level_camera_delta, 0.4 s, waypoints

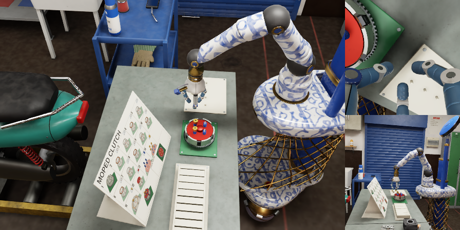R 83 1108 1015, 0 100 0, -3 0 100, 32, tips 0 -24 146, 21 12 147, -20 12 147. Base. Camera 1212, -1 76 65, 100 1 0

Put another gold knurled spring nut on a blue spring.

R502517578500395499499t500501500i500500500m500500500 B500500500
